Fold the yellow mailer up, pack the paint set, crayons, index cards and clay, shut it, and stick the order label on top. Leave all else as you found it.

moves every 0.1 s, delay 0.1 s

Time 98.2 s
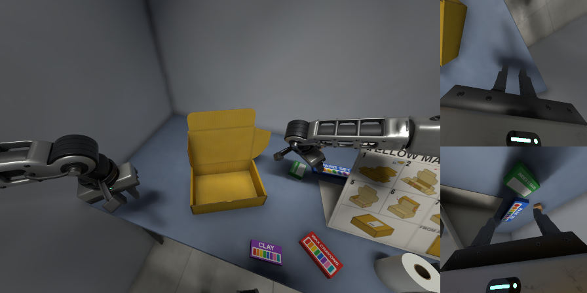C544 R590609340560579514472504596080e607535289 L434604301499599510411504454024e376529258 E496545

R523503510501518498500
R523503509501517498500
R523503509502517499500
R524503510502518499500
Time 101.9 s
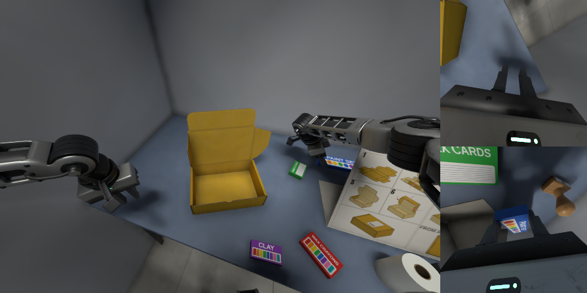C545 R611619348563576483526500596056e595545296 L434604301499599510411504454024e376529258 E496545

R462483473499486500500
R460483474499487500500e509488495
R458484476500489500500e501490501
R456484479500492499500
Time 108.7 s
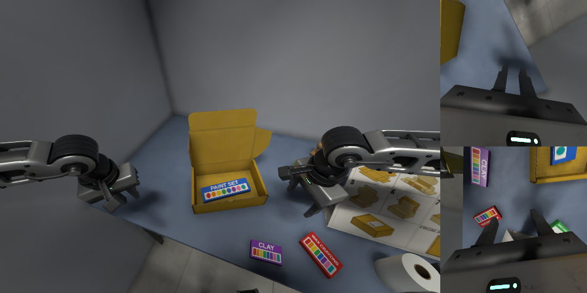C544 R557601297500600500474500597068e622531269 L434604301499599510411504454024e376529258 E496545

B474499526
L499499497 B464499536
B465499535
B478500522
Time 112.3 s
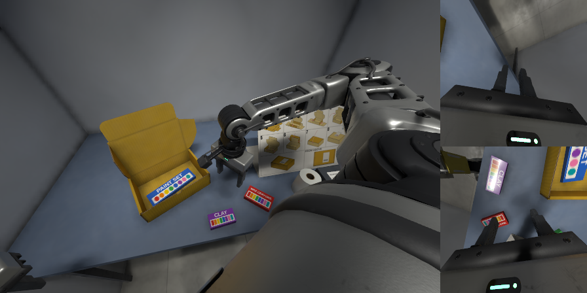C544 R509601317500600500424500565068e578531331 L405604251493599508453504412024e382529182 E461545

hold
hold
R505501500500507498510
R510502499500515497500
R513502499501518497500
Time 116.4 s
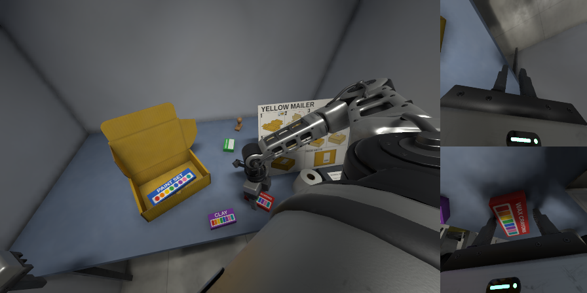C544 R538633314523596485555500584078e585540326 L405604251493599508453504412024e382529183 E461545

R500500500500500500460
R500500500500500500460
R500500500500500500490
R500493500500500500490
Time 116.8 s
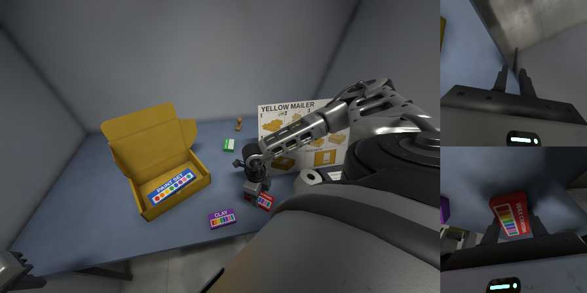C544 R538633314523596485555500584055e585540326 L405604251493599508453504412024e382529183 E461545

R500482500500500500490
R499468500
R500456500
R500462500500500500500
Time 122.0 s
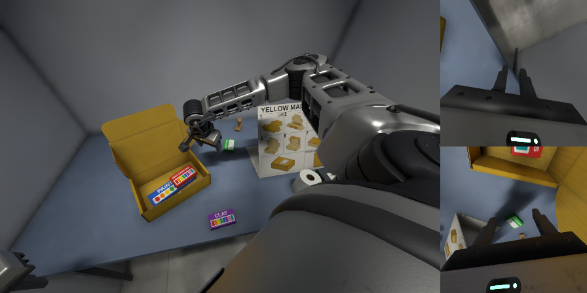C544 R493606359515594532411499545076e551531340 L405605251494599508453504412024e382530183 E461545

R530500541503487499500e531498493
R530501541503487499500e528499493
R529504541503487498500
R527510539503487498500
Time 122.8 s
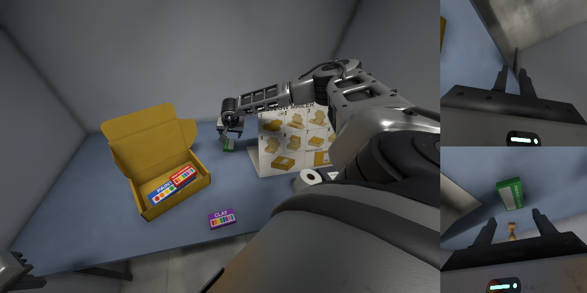C544 R514618387507591542401500515076e568533336 L405604251493599508453504412024e382529183 E461545

hold
hold
hold
hold
hold
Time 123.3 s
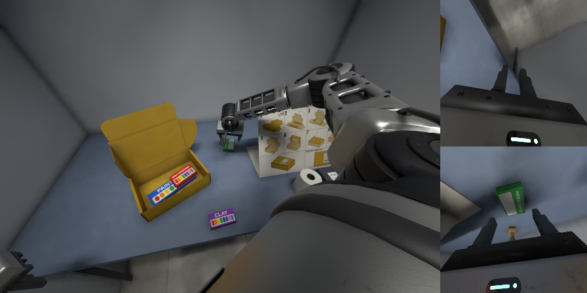C544 R514620387506591542401500515076e566534336 L405604251493599508453504412024e382529183 E461545

hold
R500499501
hold
R500500500
hold
R500503500
R499514502
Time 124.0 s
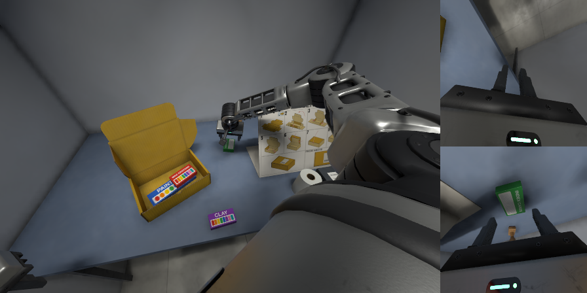C544 R514620387506591542401500515076e566534336 L405604251493599508453504412024e382529183 E461545

R498525503
R498530502
R499527501
R500516500
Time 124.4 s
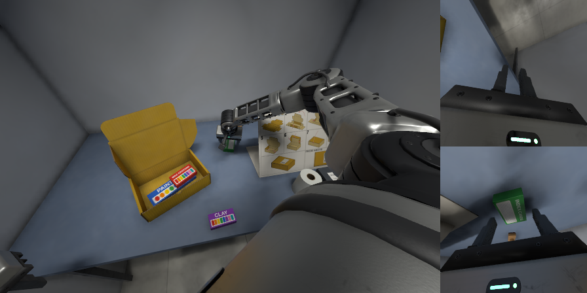C544 R513629388507591542401500516076e562538337 L405604251493599508453504412024e382529183 E461545

hold
hold
R500500500500500500460
R500500500500500500460
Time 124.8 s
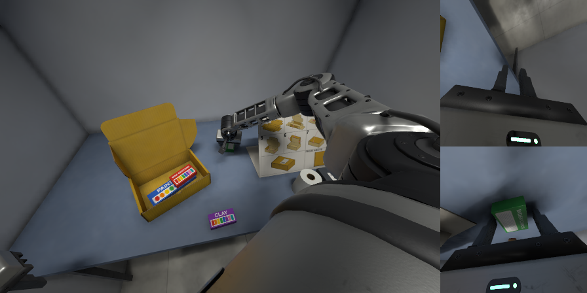C544 R513633388506591542401500515076e561540337 L405604251493599508453504412024e382529183 E461545

R500500500500500500460
R500500500500500500490
R500498500500500500490
R500488500500500500490
R500474500e508485500
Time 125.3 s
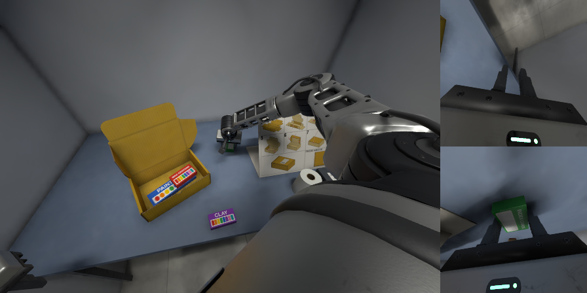C544 R513633388507591542401500515053e561540337 L405604251493599508453504412024e382529183 E461545

R499461500
R500456500
R500470500
hold
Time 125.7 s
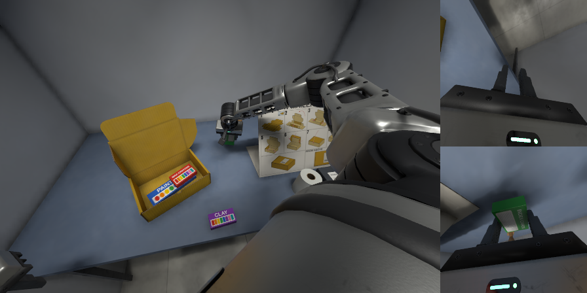C544 R513620388506591542401500515053e566533336 L405604251494599508453504412024e382529182 E461545

R500500500
hold
R499496499
R496480495500501500500
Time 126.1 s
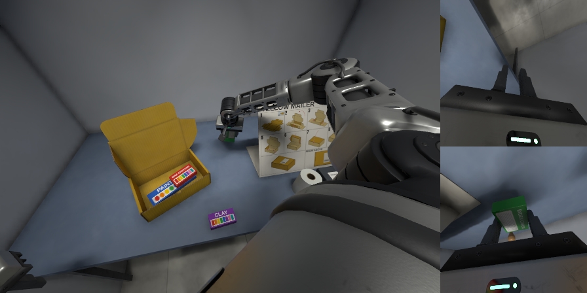C544 R513615388507591542401500515053e567532336 L405604251493599508453504412024e382529182 E461545

R491466488500503500500
R482474474500507500500
R474490462500510500500
R470499457500511499500
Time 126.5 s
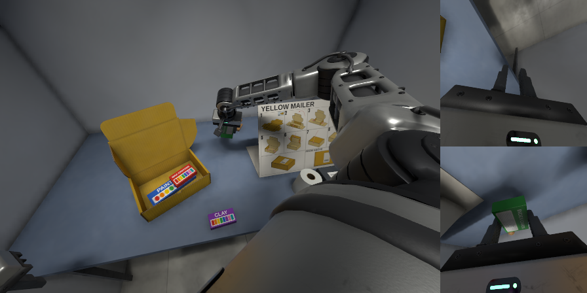C544 R509605382508591541402500521053e567529336 L405604251493599508453504412024e382529183 E461545

R470501456500512499500e469499508
R470500455500512500500e464500508
R469500455499512500500e462501506
R467501458499511500500e458502504
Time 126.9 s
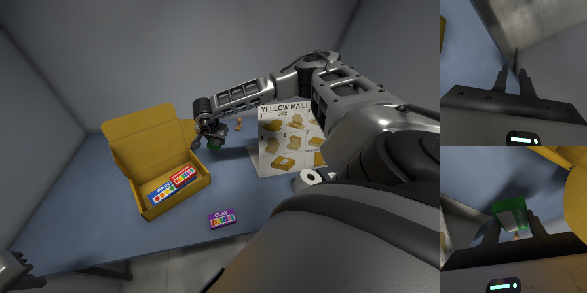C544 R496605363516590540407500537053e554529339 L405604251493599508453504412024e382529183 E461545

R464500461500511500500
R460499466500512500500
R456499471500512501500
R455503475500511501500
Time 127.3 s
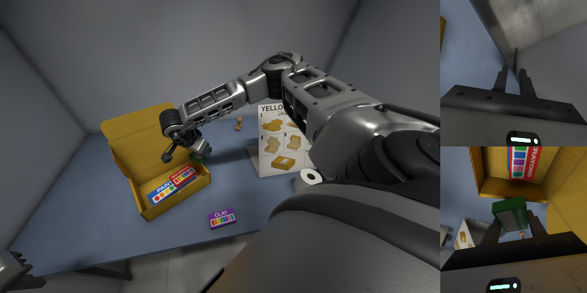C544 R480604346523590536415500553053e534531340 L405603251493599508453504412024e382529183 E461545

R458511478500510500500
R472528486500507500500
R488542494
R498539499
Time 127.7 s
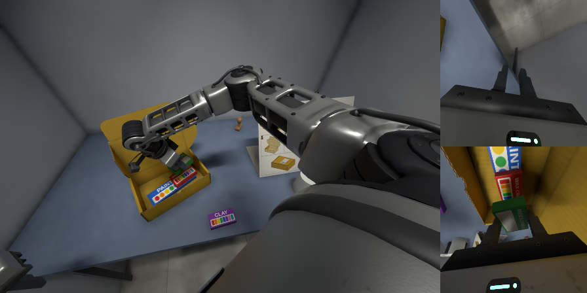C544 R464608338527590533423500564053e515537335 L405604251493599508453504412024e382529183 E461545

R500525500500499501511
R500511500
hold
R500500501
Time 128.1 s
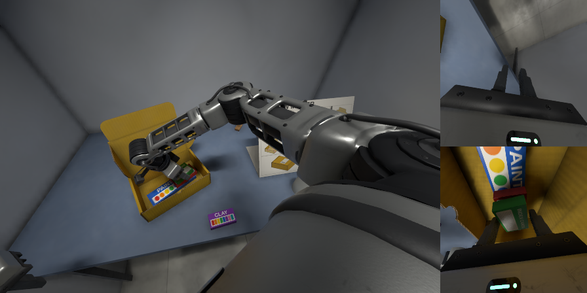C544 R463622337527591532424500564064e512543333 L405604251493599508453504412024e382529183 E461545

R500498501
R500485501
R500473500
R500472500
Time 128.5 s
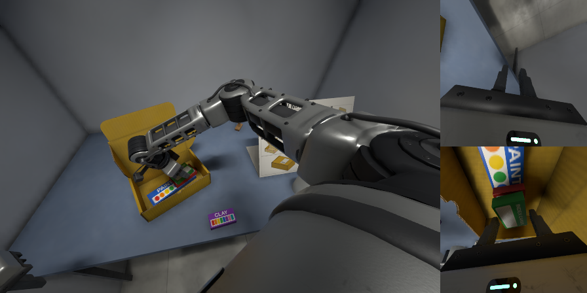C544 R463618337527591533423500564064e513542333 L405604251494599508453504412024e382529182 E461545

R503477498500501500503
R513478487498506502500
R525479474497511505500
R534487467496515506500
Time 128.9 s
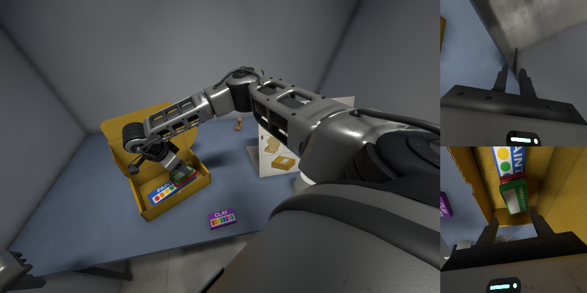C544 R466607333526592529427499569067e517536335 L405604251494599508453504412024e382529182 E461545

R537496464495516507500
R538502462495517507500
R538502462495517507500
R538502461494517506500
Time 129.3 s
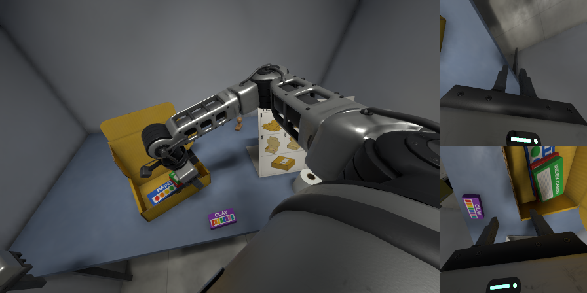C544 R482605318522596518446496584067e531536339 L405604251494599508453504412024e382529182 E461545

R537503462494516506500
R535509464495516507500e533508499
R532517467495516507500e531510497
R523531476497511504500
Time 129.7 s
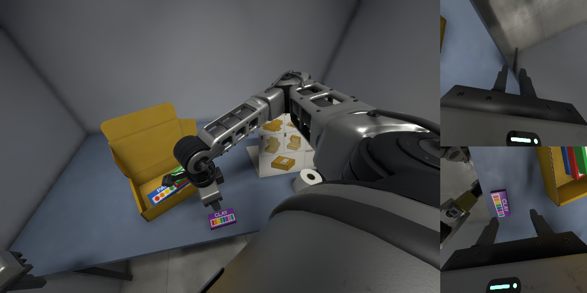C544 R497608302514599506468498595067e546540340 L405604251494599508453504412024e382530182 E461545

R514540487498505501500
R506528495499501500500
hold
hold
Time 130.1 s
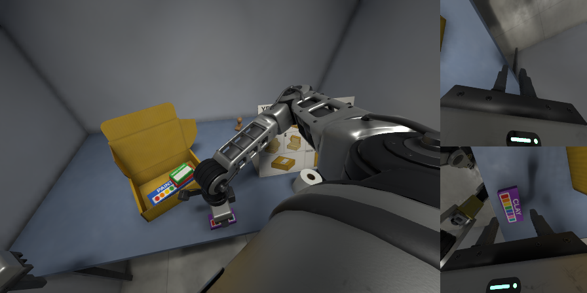C545 R503621297512599503475500597067e551547338 L405604251494599508453504412024e382529182 E461545

hold
R500514499500499500500
R500527499500498500500
R500531499500498500500
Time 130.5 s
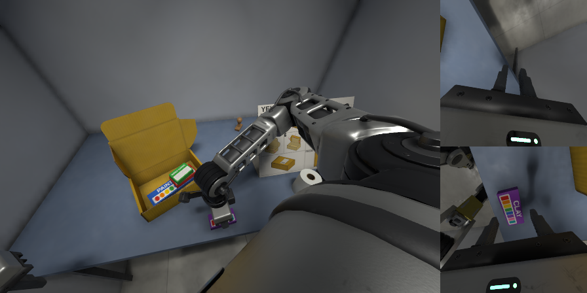C544 R503625296512599503474500596067e551549337 L405604251493599508453504412024e382529183 E461545

R500526500
R500516500
hold
hold
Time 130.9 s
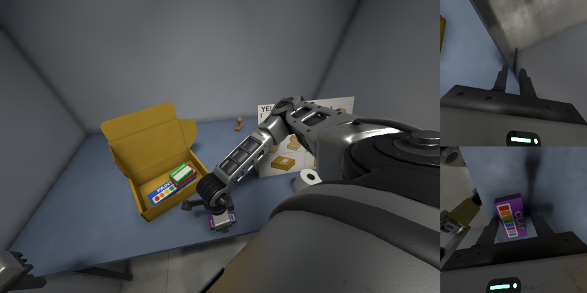C544 R503634296512599503472500596067e549554336 L405604251493599508453504412024e382529183 E461545

R500499500500500500460
R500500500500500500460
R500500500500500500460
R500500500500500500460
R500498500500500500490
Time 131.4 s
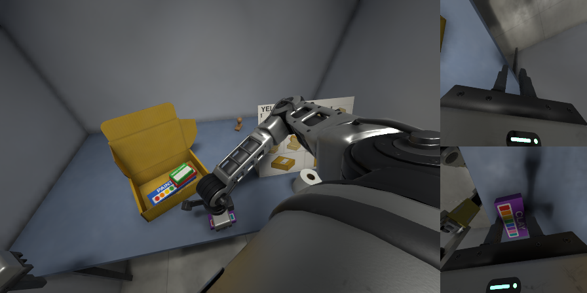C544 R503634296512599504472500596044e549554336 L405604251493599508453504412024e382529183 E461545

R500488500500500500490
R500475500500500500490
R500461500
R500455500e504476507
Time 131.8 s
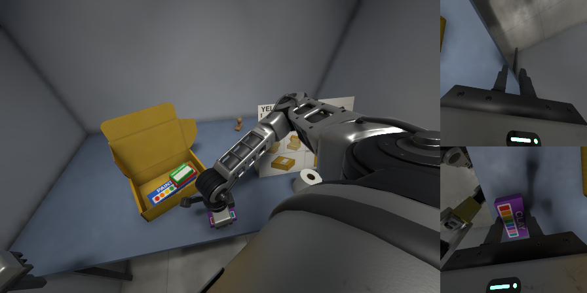C544 R503626296512599503472500596044e550552336 L405604251493599508453504412024e382529183 E461545

R500470500
hold
hold
R500500500
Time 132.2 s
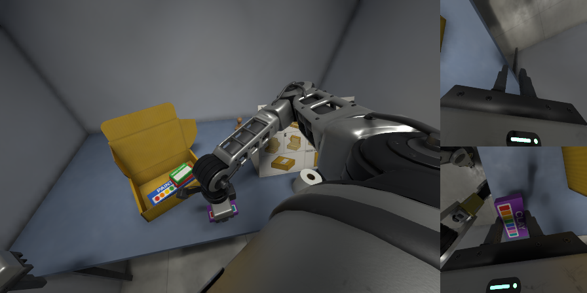C544 R503616296512599504472500596044e551545338 L405604251493599508453504412024e382529183 E461545

R499496500
R490480504500498500500
R479467509500496500500
R465472514500492500500
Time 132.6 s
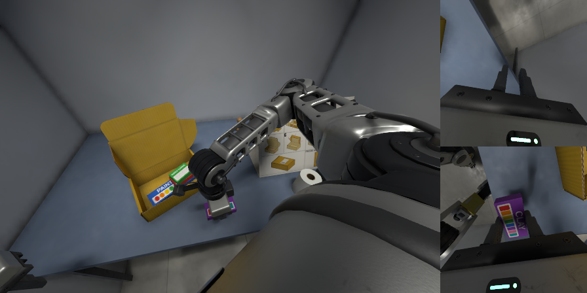C544 R500610297512599504470500596044e550544339 L405604251493599508453504412024e382529183 E461545

R455487518500488500500
R450496520500486500500
R449498520500486501500
R450499520500487501500
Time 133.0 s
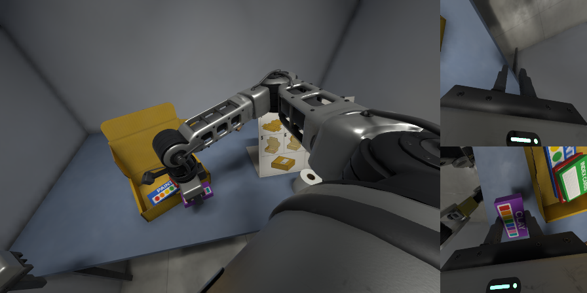C545 R481605305511599505454501589044e537539339 L405604251493599508453504412024e382529183 E461545

R449500521500487501500e465495494
R449500521501487500500
R451503520501488500500
R456515518500489501500
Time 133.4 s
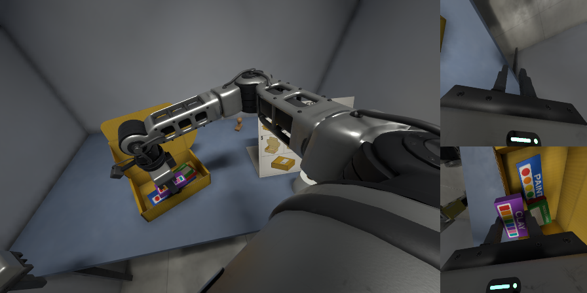C544 R459605314511599507438501578044e521538337 L405604251493599508453504412024e382529183 E461545

R464529515500490501500
R478543509501494501500
R490548505
R498540502
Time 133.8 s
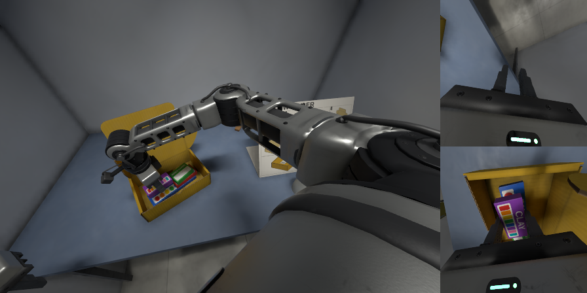C544 R446619319509599508430501571044e509544331 L405604251493599508453504412024e382529183 E461545

R501526501500500501511
R501512500
hold
hold
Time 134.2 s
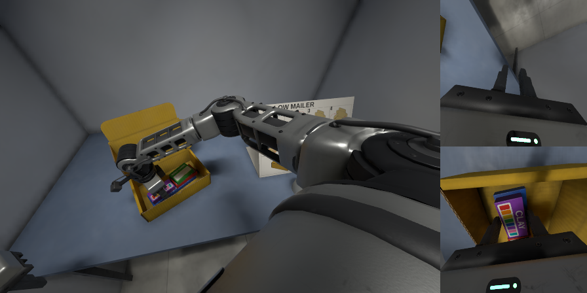C544 R446628320508599508429500571055e508550329 L405604251493599508453504412024e382529183 E461545

R500498500
R500486500
R500472500
R501462500
R502460501500500500460 L502500503500501501500
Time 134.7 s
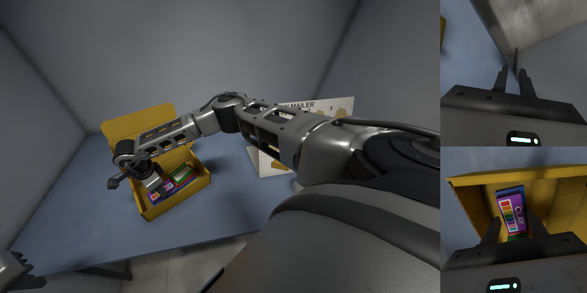C544 R446622319508599508429500571055e509547330 L405604251494599508453504412024e382529183 E461545

R506463506500498502460 L513503518503505504500
R512471514500496505460 L525506535505509507500
R521484523499494509485 L531507543506511509500
R527496530499493513500 L531507544507511509500
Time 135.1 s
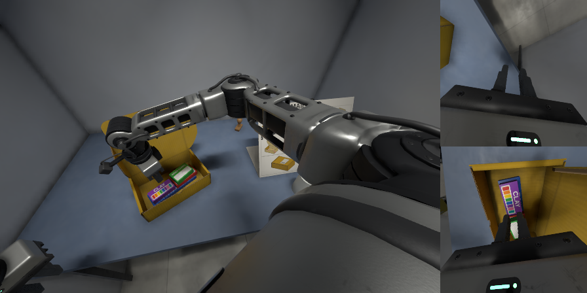C544 R448606322504600509427497569003e515539335 L410605259489599512446504416024e381531193 E461545

R530501532499492514500 L532507543508512509500
R531501532499491514500 L531507543507512510500e513508559
R530501533499491514500 L531507544507511509500e518508557
R530501533499491514500 L531507544507511509500e522508553
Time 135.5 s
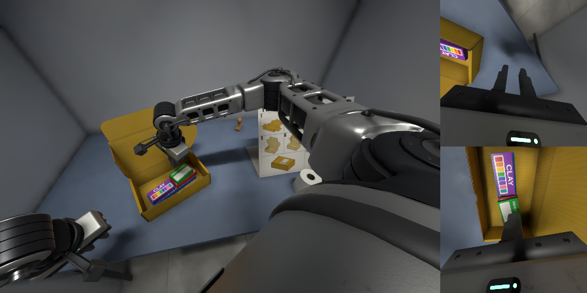C544 R461605336483598507422482560000e541539340 L424608277478594525432504427024e384535219 E461545

R531501533499491514500 L531507543507512509500e526512548
R531501533499492514500 L529506540507511509500e526511541
R530501533499492514500 L518504525505507506500e518507525
R529501533499491515500 L506501509502503502500e506501508
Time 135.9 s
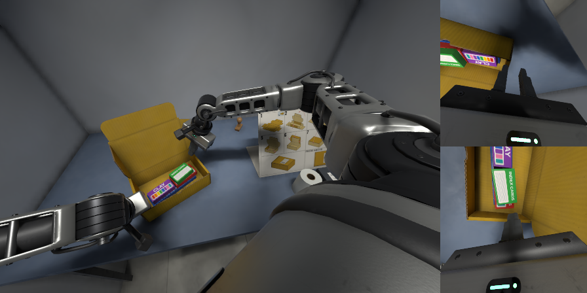C544 R474606350462593502420466550000e564539336 L437611296471588538421500439024e395539240 E461545

R530501532499491515500
R528500530500492513500 L499500499
R518500520500495508500
R506500507500497503500
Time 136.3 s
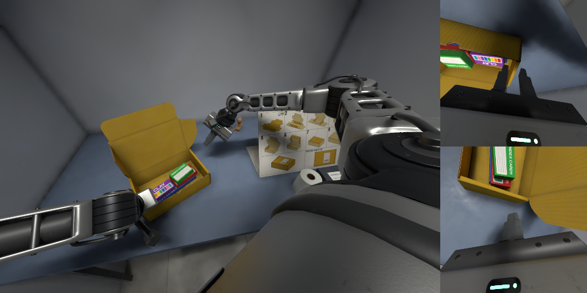C544 R487606363444582495424450541000e577540331 L439612298470586541419500441024e396539242 E461545

hold
hold
hold
hold
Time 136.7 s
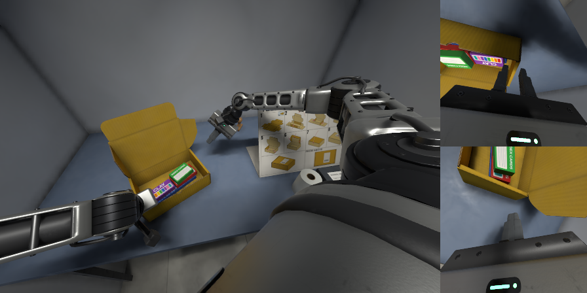C544 R489606365441581494424448539000e578540330 L439612298471587541419500441024e396539242 E461545

R499501499
hold
R500501499
hold
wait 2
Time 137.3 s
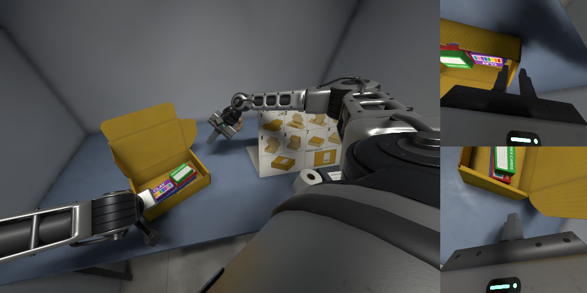C544 R488606365442581494424448539000e578540330 L439612298471587541419500441024e396539242 E461545

R488501514501495495500 L495511505
R476501529501489492500 L491521509
R469501534500487496500 L492521509
R470501531499487502500 L495514506500501500476
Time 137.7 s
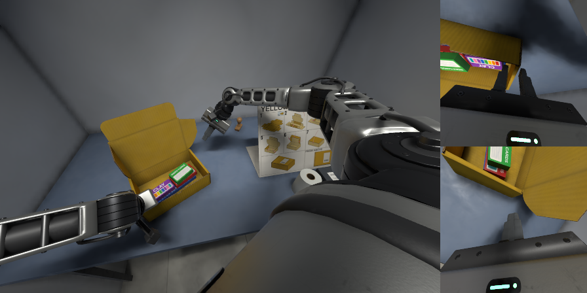C545 R482606373448585488417453530000e569542334 L436617300470587540419500441024e397541242 E461545

R476500518498486507500 L498507503
R481500504498485508500
R484501496497485508500
R485500491497486508500 L500503500
